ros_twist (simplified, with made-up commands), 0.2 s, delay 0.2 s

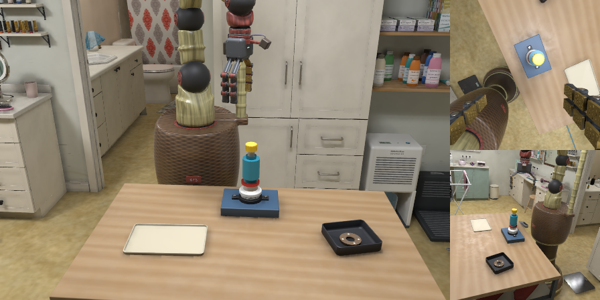R 443 179 1210, 0 0 -100, 92 -40 0, 132. Base. Camera 1662 164 1545, -92 -2 -39, -2 100 -1

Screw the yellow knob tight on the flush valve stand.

finished: true
